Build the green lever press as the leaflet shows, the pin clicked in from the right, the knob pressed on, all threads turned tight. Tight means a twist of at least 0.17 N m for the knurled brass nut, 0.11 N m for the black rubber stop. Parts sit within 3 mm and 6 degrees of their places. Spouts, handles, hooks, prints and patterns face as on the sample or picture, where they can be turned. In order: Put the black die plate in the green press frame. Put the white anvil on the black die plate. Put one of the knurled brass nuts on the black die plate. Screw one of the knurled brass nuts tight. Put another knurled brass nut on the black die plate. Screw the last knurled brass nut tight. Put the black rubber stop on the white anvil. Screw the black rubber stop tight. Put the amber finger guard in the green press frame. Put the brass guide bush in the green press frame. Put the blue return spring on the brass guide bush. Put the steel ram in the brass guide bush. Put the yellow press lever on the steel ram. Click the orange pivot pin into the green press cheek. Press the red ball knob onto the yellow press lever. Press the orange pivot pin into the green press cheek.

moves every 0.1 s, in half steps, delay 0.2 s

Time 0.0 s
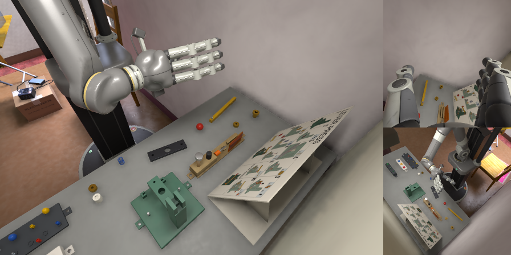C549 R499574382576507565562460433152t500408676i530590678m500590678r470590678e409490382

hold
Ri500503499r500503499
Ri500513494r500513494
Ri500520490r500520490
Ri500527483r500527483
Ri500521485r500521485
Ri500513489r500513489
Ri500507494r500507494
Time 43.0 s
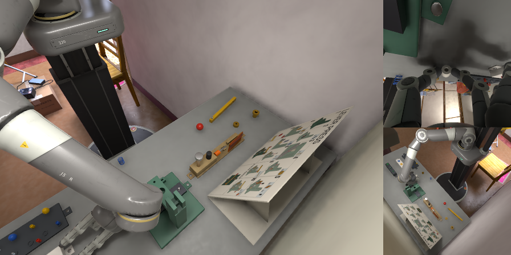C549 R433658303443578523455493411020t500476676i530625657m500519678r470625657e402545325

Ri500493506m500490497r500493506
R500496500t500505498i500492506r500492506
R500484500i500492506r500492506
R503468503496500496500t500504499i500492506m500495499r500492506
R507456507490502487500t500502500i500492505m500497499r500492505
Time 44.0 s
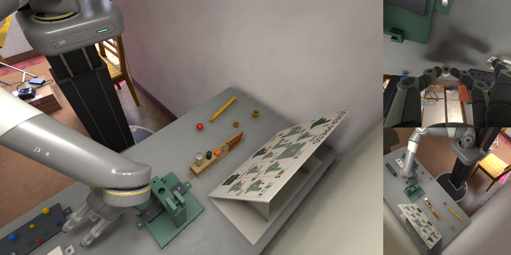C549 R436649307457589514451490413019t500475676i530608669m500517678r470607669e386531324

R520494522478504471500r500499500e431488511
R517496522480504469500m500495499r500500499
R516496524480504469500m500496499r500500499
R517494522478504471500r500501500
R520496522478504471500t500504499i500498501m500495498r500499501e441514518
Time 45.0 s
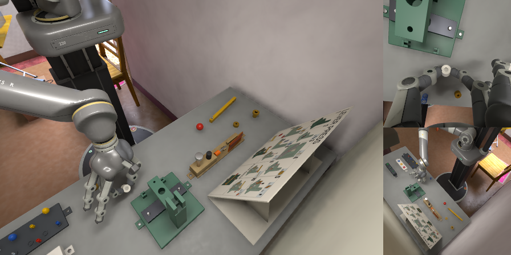C549 R447646317507597478439487422018t500476676i530606671m500517678r470606671e355532332

R520498522478504471500i500494503e443580539
R519500521478504471500e444586546
R519502521478504471500e446590553
R520502522478504471500e451592559
R522502521477504472500e459594563
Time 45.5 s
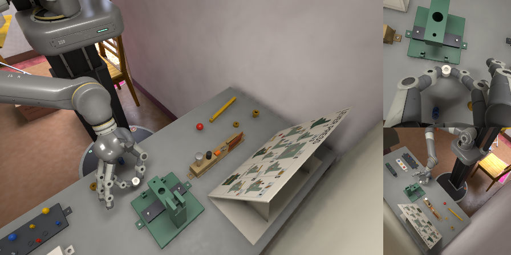C549 R453645323531586459433490427018t500476676i530597675m500517678r470597676e340550341

R524506515477504472500i500498501m500492497r500498500
R530512504480502475500e489570545
R530516492486502480500e507542518
R524518487e514522500
R513512487t500505499i500500499m500493498
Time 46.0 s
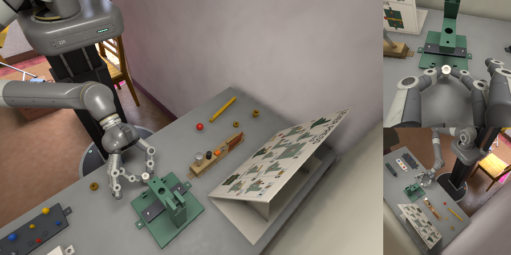C549 R461646327551563442428494431018t500476676i530595676m500517678r470595676e333574356

R506504494t500503499i500505498m500496499r500505498
Ri500510495r500509496
Ri500511495m500496499r500511495
R499500499i500508495r500509495
Ri500506496r500506496
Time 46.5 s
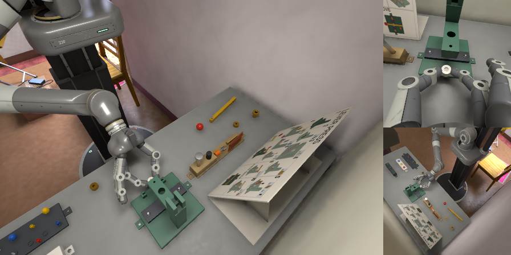C549 R464648325552561440427495431018t500476676i530600674m500518678r470599674e334576355

hold
hold
R507500493
R515502481
R526504470503500500500i500501499r500501499e533478460
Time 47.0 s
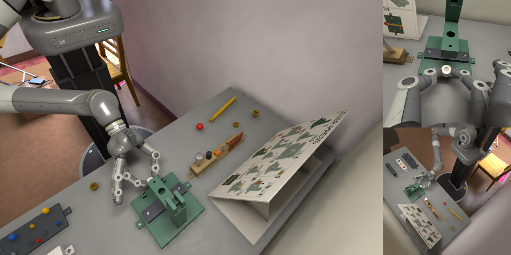C549 R464648325552561440427495431018t500476676i530609669m500518678r470609669e335576355

R535502461504502499500e546470447
R538500456e545482460
R535500458503502500500e536494474
R526502470t500504499i500498502m500493498r500498502
R515504481i500496503r500497503
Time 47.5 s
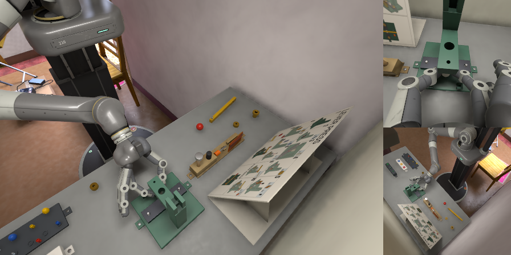C549 R471649316552562441427496432018t500476676i530610668m500518678r470609668e343572346

R508504491i500495504m500494498r500495503
R501504499t500503499i500498501m500496498r500497502
R499504501i500501499r500501499
R500506500i500503498r500503498
R500506500i500504498m500496499r500503498
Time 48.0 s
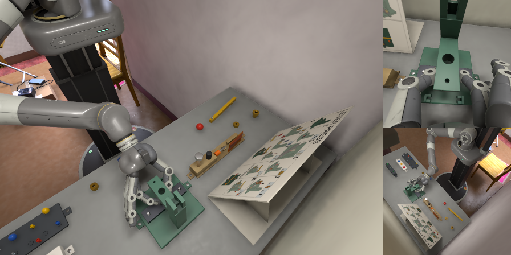C549 R475650311551563441426497432018t500476676i530606671m500518678r470605671e348572343

R500508500
R500508500
R500508500r500502499
hold
hold
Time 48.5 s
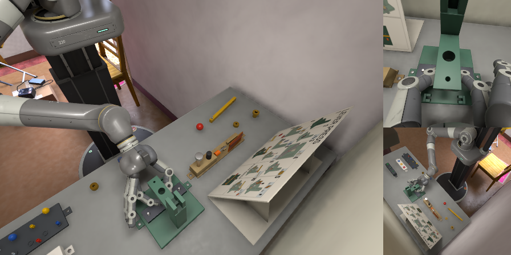C549 R475652311551563441426497432018t500476676i530610668m500518678r470608669e348573344

Rt500502500
Rt500501500m500499500
Rt500499500m500501500
Rt500498500m500502500
Rt500496500m500503500
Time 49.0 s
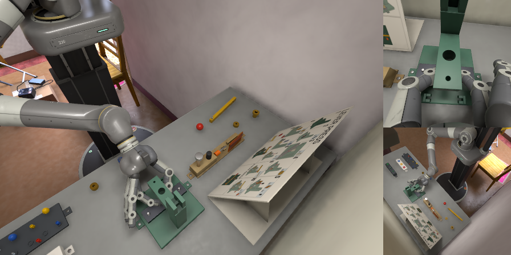C549 R475652311551563441426497432019t500476676i530610668m500518678r470610668e348573344

Rt500495500m500504500
Rt500492500i500507495m500507499r500506495
R500502500t500491501i500511492r500510493
Rt500491501i500511491m500504500r500511492
Rt500493501i500507494r500508494
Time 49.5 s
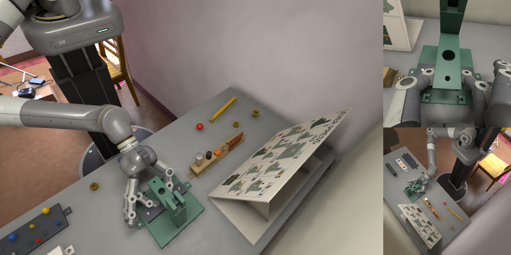C549 R475652311551563441426497432030t500472675i530614666m500525678r470613666e348573344

Rt500494501i500504496r500504496
Ri500503497
hold
Rt500497501
Ri500507494r500501499
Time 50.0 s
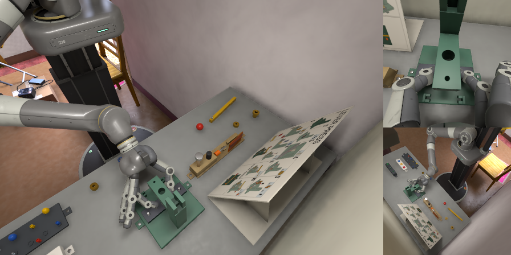C549 R475652311551563441426497432038t500466676i530619662m500527678r470623658e348573344

R499502501t500498501i500507494
R493498510t500499501i500505496
R483492520i500503497
R469482534t500501500
R462476544t500505500e458492523
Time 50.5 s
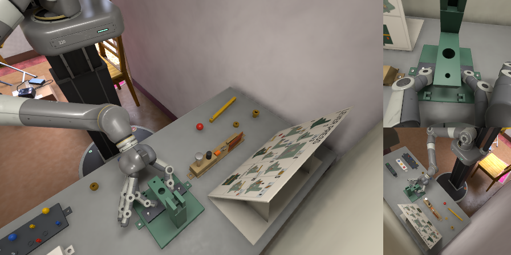C549 R474652313551563441426497432040t500465676i530623658m500528678r470624657e347573344

R467480537i500503497e464496523
R478488526
R490494510
Ri500504496
R500500500
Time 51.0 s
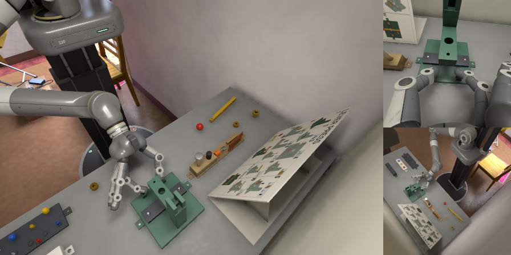C549 R466647322551563441426497432035t500469676i530622659m500528678r470624657e338571349

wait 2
Rt500492503m500509503
Rt500471506m500529505
Rt500451503m500549502
Rt500448497m500548497
Rt500463493m500535494
Rt500480494
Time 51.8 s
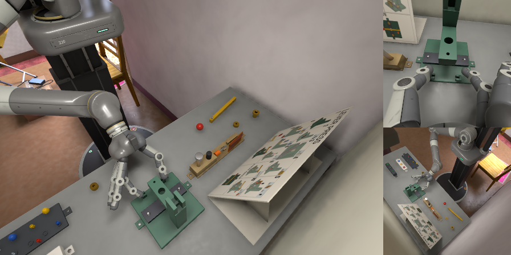C549 R466647322551563441426497432106t500436683i530622659m500565683r470624657e338571349

hold
hold
R486498500501494504500t500502499i500503498m500496500
R472498500503486508500t500511499m500488500
R453496499504478513500m500488500
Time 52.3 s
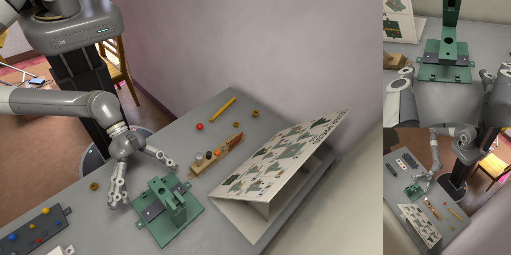C549 R466647322551563441426497432152t500409676i530622659m500590678r470624657e338571349

R441496501506472517500t500510499m500489499
R434496500507470518500t500508500m500489500
R432496501509468520500t500507500m500488500
R431496500509468520500t500507500m500488500
R431496500509468520500t500507500m500488500
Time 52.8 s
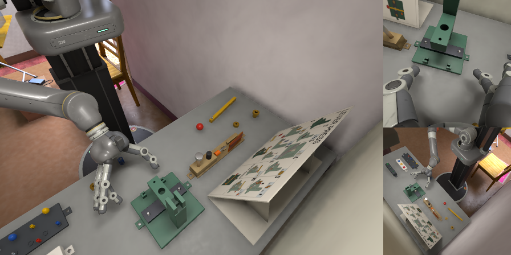C549 R453646322554571455443491418127t500422676i530624657m500573678r470624657e333543345

R434496500509466520500t500507500m500488500
R432496498507466521500t500508500m500488500
R431494500507468521500t500509500m500488499
R431494500509468520500t500509500m500488493
R431496500509468520500t500510500m500488488
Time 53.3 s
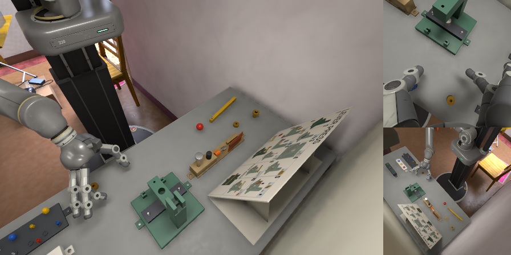C549 R434646323550583477472490404098t500432676i530625657m500554678r470624657e340509343

R434498500507468521500t500510499m500488484
R443512498506470520500t500510500m500489489
R456528499506476517500t500509498m500497494
R479536499504486510500t500512491m500497499
R497532500t500512487m500498500
